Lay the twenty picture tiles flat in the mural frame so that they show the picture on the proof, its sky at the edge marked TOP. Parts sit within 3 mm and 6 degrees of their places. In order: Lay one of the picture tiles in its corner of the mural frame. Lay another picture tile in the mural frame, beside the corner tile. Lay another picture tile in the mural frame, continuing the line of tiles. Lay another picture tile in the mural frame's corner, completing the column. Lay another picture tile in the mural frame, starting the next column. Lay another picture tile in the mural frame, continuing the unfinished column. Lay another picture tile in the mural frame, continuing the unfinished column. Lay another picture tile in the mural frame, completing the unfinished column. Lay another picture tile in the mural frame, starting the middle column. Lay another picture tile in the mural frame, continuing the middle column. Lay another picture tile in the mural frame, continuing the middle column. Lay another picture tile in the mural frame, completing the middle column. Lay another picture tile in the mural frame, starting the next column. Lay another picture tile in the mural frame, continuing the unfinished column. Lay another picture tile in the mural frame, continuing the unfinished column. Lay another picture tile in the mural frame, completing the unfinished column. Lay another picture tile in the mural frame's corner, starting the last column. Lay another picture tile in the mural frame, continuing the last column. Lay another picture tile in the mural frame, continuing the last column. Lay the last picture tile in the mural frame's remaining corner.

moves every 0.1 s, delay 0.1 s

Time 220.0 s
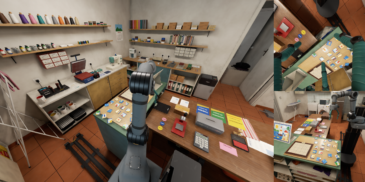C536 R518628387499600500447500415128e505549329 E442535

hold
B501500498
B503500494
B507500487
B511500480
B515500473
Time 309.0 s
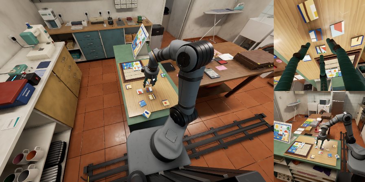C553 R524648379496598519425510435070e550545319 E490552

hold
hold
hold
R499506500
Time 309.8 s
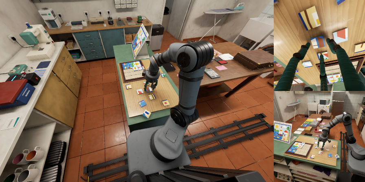C553 R525654377497598517424509435069e549546321 E490552

R500501500
hold
hold
hold
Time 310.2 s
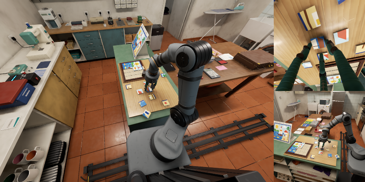C553 R525655377497598517424509435056e549546322 E490552

R500499500
R500493500
R500486501
R496484506
R492487513
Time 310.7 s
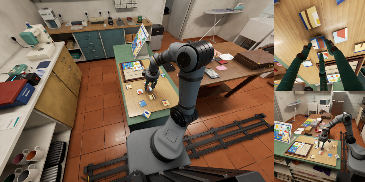C553 R524651377497598517424509435056e549545320 E490552

R483490526501500501500
R476492537502499501500
R471492544
R469493548503499500500
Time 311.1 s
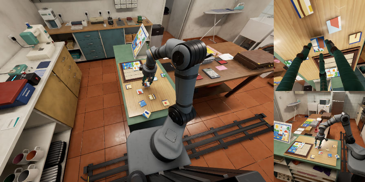C553 R516646389496598518425508434056e542549330 E490552

R468495549504498501500
R468496549504498501500
R468496549504499501500
R467497549504499501500
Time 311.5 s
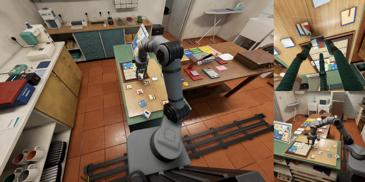C553 R502644410495598520426509433056e530558345 E490552

R467499550504498501500
R468500549504499501500
R471502545504499500500
R475504539504499500500
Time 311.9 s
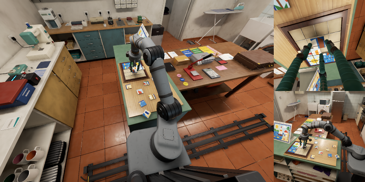C553 R488644430493597523427511432056e516573361 E490552

R482506529
R490508518
R496505509
hold
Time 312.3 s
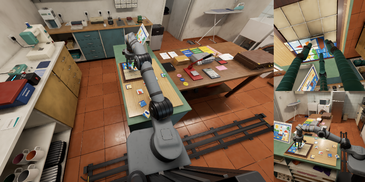C553 R481647440493597525428512432056e508584367 E490552

hold
hold
R499503500
R499506499501500499500
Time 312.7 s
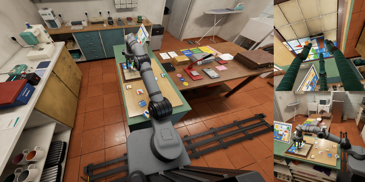C553 R481647441493596526428513432056e508584367 E490552

R500507499
R501505500
R501505500
R499504500500500500510
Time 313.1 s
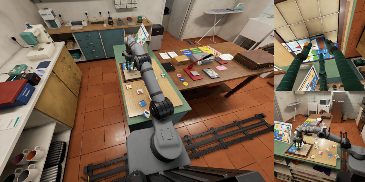C553 R481650441494596527428514432056e509583367 E490552

R499502500500500500508
hold
hold
R500499500500500500505
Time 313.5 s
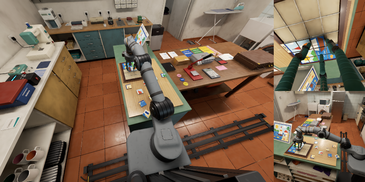C553 R481651441494596527428514432065e509583367 E490552

R500494500
R501489499
R502488493500502500500
R505490485499506501500
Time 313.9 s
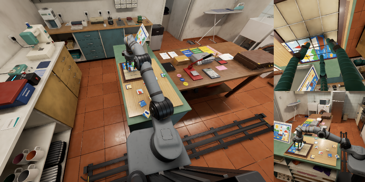C553 R481648440494596527428514432069e509581365 E490552

R509491471498511501500e516471479
R514494457497515501500
R516496447497519501500
R517497443497521501500
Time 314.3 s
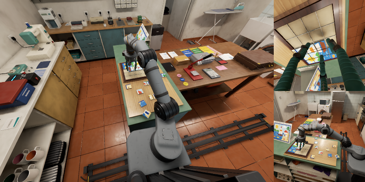C553 R486645426497597525416512447069e517566353 E490552

R517498442496521500500
R518499442496521500500
R518500443497521500500
R518500442497522500500
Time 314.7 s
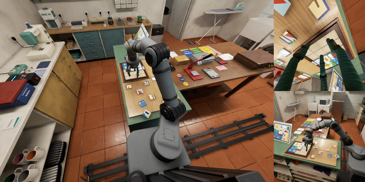C553 R494644401504597523404509475069e525553336 E490552

R518501442497522499500
R517503443497522499500
R517504443498522499500
R518504443498522499500
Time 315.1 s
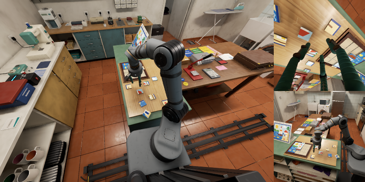C553 R502644377510598519401509507069e532546322 E490552

R518504442499522498500
R517505443499522498500
R514507449499519498500
R512508456499517498500
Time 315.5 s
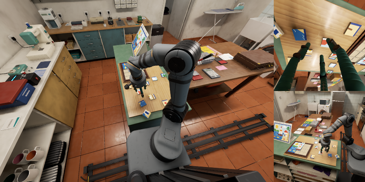C553 R510646352517597515408511538069e539542311 E490552

R509509469499512499500
R505509480499507499500
R502506491499504499500
hold
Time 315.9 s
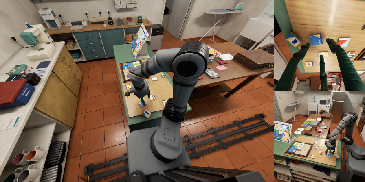C553 R513650340521597513415512552069e539542309 E490552

R499500500499500500500
hold
R500501500
R500505499
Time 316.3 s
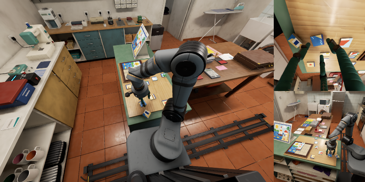C553 R513650340521597512416512552069e539542309 E490552

R501510498
R501510499500501500500e498504503
R500507500500501500482
hold
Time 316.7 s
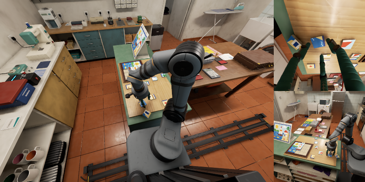C553 R514654340522597512416513553069e538544310 E490552

hold
hold
R500500500
hold
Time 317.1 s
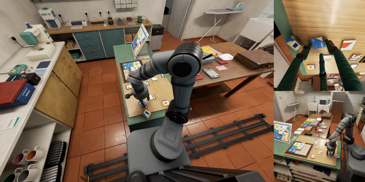C553 R513654340522597512416512553057e538544310 E490552

R500499500
R500493500
R500486501
R498485507500497500500
